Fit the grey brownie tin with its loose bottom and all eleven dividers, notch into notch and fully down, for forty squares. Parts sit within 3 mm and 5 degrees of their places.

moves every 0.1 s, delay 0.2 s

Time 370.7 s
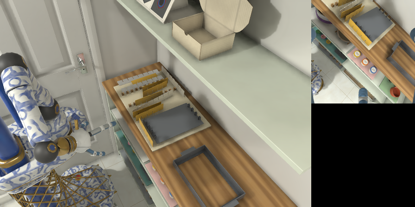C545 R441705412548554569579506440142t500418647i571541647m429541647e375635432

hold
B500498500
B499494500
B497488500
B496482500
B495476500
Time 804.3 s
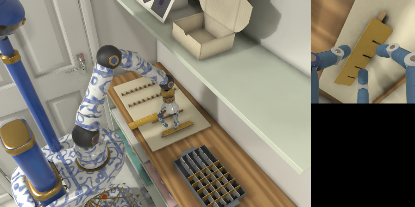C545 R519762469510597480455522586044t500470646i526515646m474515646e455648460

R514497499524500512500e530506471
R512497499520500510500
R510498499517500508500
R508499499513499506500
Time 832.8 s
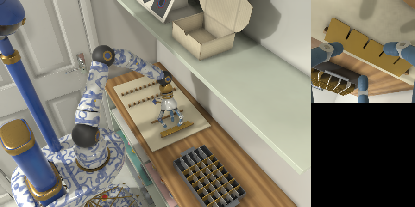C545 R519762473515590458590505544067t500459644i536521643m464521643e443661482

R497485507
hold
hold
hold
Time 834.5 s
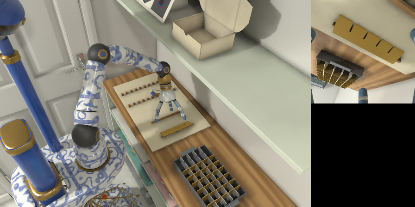C545 R517753477515590458590505544142t500418647i570541647m429541647e439658480

R503501497503490506500t500509500i491495499m509495499
R504502496505486508500t500506500i491495499m509495499
R504503496507482510500t500505500i491495500m509494500
R505502495509479511500t500505500i490494500m510494500
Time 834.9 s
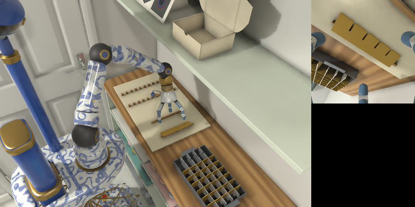C545 R518754476513592464584510554119t500433647i558534647m442534647e442656477

R505502495510476511500t500506500i489494500m510494500
R505502494511475511500t500507500i490494500m510494500
R505502494512474510500t500508500i490494500m510494500
R505503494512473509500t500508500i490494500m510494500
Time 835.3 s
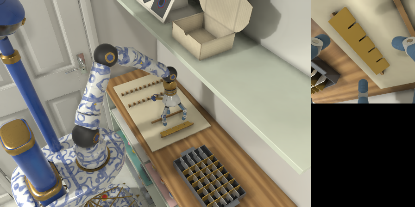C545 R519755475506598479561513578096t500439647i546527647m454527647e449651468

R505503495513473507500t500508500i490494500m510494500
R505503495513474506500t500509500i489494500m510494500
R505503494514474505500t500510500i490494500m510494500e517498479
R505503494515473504500t500512500i495498500m505497500
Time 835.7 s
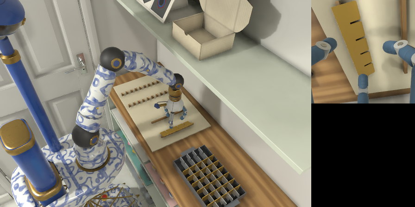C545 R521757473498600498526503597071t500449647i535520647m465520647e457647457

R505503494515473502500t500512500i496498500m505498500
R505503494515475501500t500512500
R505504494514477500500t500507498i488493496m512493496
R505504495513479500500t500502500i499499500m501499500
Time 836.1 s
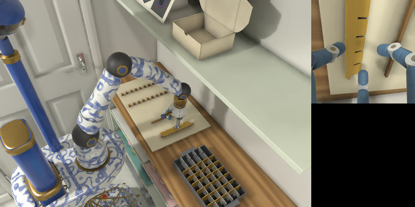C545 R523758472490598516489482598050t500464647i527516647m473516647e465647448

R504503496511483499500t500502500
R503502496509487499500
R502502497506491499500
R502501498504495499500
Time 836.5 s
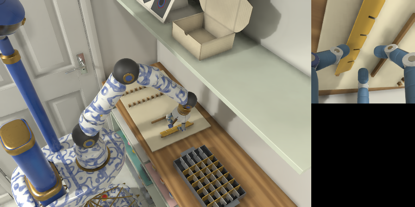C545 R524760470484594530463466587042t500469647i525514646m476514646e472649440

hold
hold
hold
hold
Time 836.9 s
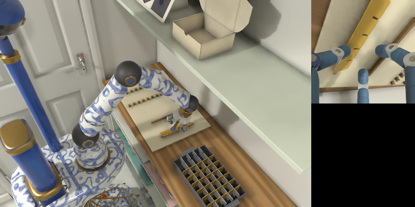C545 R525760470483593534457462582043t500470647i526515647m475515647e474650438

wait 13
R499508500500499500500
R499515499500498500500
R500518499
R500515500
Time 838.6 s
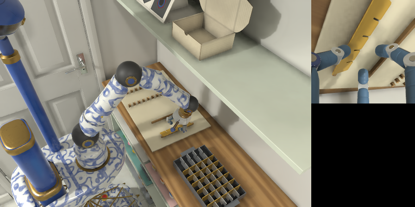C545 R525762470483593533457462582043t500470647i526515647m475515647e474650438

R499512501
R498509502
R498505504
R498501505t500501500i499500500m501499500
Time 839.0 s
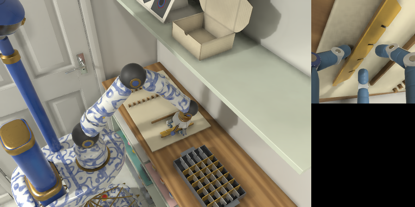C545 R524768470482593533456462581043t500470647i526515647m475515647e478653439

R498498505499500500500m500499500
R497497504498500499500t500503500i498499500m502499500
R497496504496500498500t500504499i495497498m505497498
R497496505494500497500t500509497i489493496m512494496
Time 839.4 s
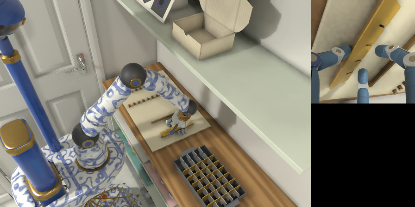C545 R524768471482593533456463582042t500471647i525515647m475514647e478653439

R497497505493500496500t500513495i483490493m517490493
R498497505492500495500t500511496m514492494
R497497504491500496500t500510497i488493495m512493495
R497497504491500496500i495497498m505497498
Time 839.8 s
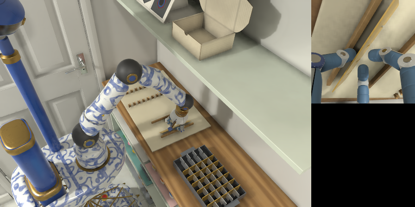C545 R523767473487596525454472585015t500482643i512507642m488507642e474651443

R498497504491500495500t500506499i494497498m505497498
R498496504492500495500t500506498i493496497m507496497
R498496504493500496500t500507497i492496496m508496496
R498497503493500496500t500508497i491495496m509495496
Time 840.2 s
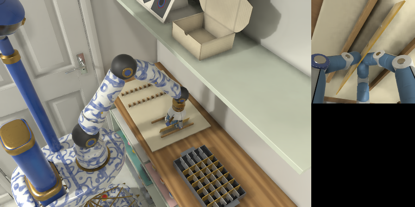C545 R522766474493599512453486587002t500488642i507504640m494503640e469650448

R499498502493500496500
R499499502494500497500i491495495m509495495
R499500501496500498500t500509496i490494494m510494494
hold
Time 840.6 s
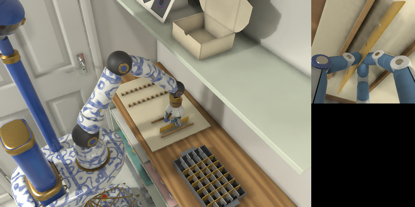C545 R522765475499600502453497588000t500489643i506503642m494503641e464649453

R500499500i489494494m511494494
Rt500510495i489494493
Rm511494493
hold
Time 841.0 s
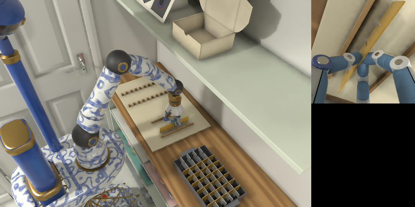C545 R521765475500600500453500588000t500489643i506503642m494503642e463649454

Rt500510495i488494493
hold
Rm512493493
Rt500511494i488493492m512493492
R500499500
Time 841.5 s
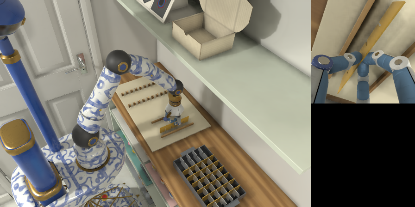C545 R522765475500600500453500588000t500490644i506503642m495503642e463649454

R500494500
R500488500e493496500
R500479500
R500471500
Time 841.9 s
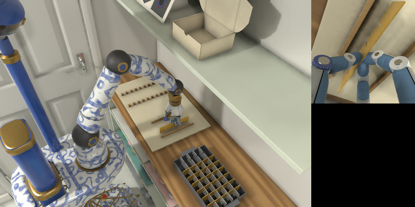C545 R522764475500600500453500588000t500490644i506503643m495503643e463649454

R502464494
R504461487
R511471470500499501500
R518485453
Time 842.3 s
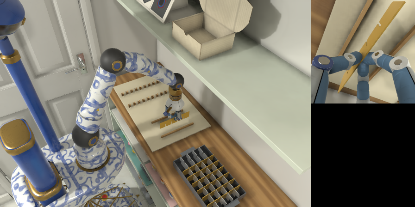C545 R522753474500600500453500588000t500490644i506503643m495503643e458645451

R523495443499499501500
R523498441
R522500441499498500500
R522501442e517505487
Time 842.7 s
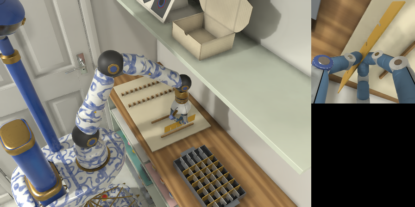C545 R528745458499600500452499588000t500490644i506503643m495503643e459642443

R521501446e517507489
R519501453500499500500
R514506462
R510512472
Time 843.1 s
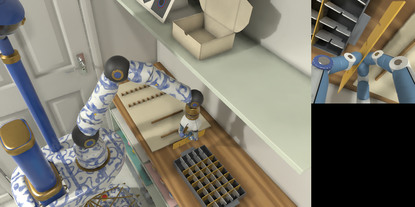C545 R537745434499600500450499587000t500490644i506503643m495503643e466644437

R506515485499500500500
R503514495
R500509500
hold
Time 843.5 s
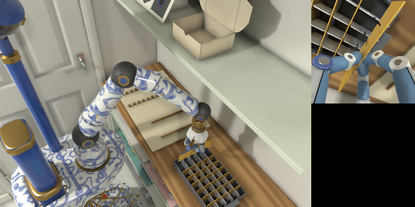C545 R541749422498600501449499586000t500490644i506503643m495503643e472647434

hold
hold
R499504500498500497500
R498507500497499494500
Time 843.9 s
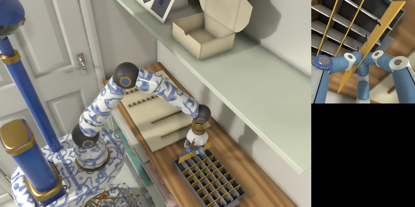C545 R541752422498600500449499586000t500490644i506503643m495503643e473648434

R498506501
R499504500
R500505500
R500506500
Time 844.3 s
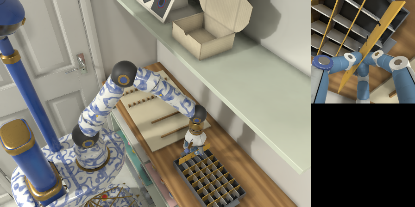C545 R541754422504600497449504586000t500490644i506503643m495503643e471647435

R500506500
R500506500
R500506500
R499507500
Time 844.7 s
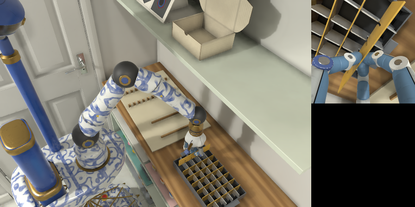C545 R541756422503600497449504586000t500490644i506503643m495503643e472648435

R499510499
R500512499
R501513500
R500512500
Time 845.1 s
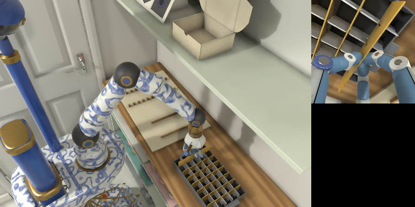C545 R541759422503600497448504586000t500490644i506503643m495503643e474649435

R500509500
R500505500
hold
hold
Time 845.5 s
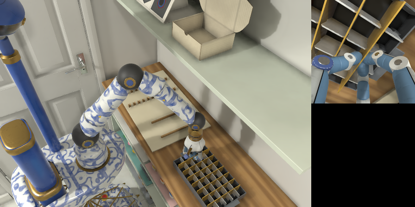C545 R541764422503600497449504586000t500490644i506503643m495503643e476651435

hold
Rt500506497i494496496m506496496
R499500501t500499500i499500500m501500500
Ri501500500m499500500
R499500501t500499500i502501500m499501500
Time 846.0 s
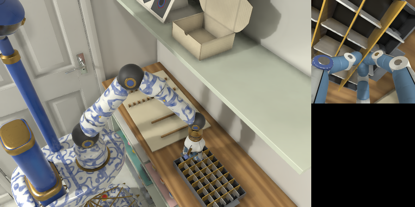C545 R541765422503600497449504586000t500490644i506503643m494503643e476651435

R499500501t500499500i502502500m498501500
R499500502t500498499i503502500m498502500
R499500501t500496499i505503501m497502500
Ri506503501m497503500
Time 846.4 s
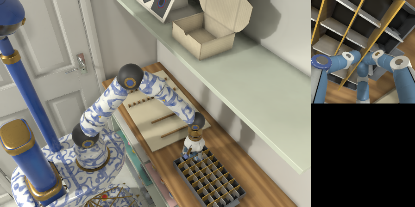C545 R541765422503600497449504586003t500487645i506504642m493504643e476651435

Rt500499500i506503502m496503501
Rt500501500i506503502
Rt500497501i511506503m491505502
Rt500493502i516509505m486508504
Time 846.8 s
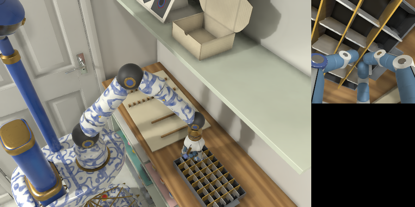C545 R541764422503600497449504586008t500484644i508505641m491505642e476651435

Rt500492502i519511506m483509505
R499502501i521511507m482509506
Rt500497501i523510507m481509506
Ri525511508m479509507
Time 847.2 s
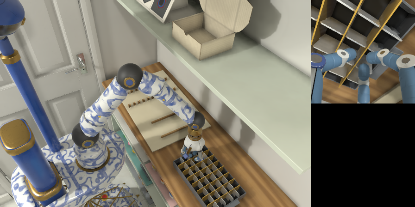C545 R541764422504600497449504586018t500478645i511509641m488509642e476650435

R499503502i527511508m477510507
Ri529512508m475510507
Ri532512508m473510506
R499503503500500500500i534512508m471511507
Ri536513508m469511507
Ri538514508m467511507
Ri540514508m465512507
